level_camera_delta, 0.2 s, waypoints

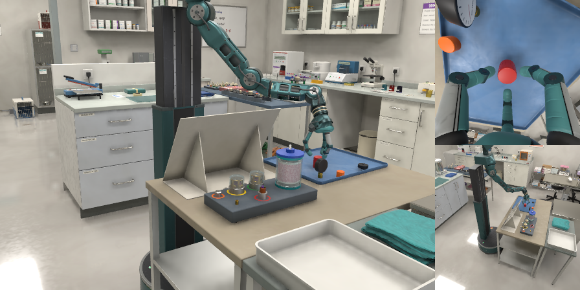R 423 441 1526, 0 100 0, -38 -1 92, 52, tips 0 -34 153, 29 17 153, -30 17 153. Base. Camera 508, 0 26 97, 100 -1 0

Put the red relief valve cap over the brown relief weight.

R500513500500500500497t500503500i497498500m503499500 B500500500
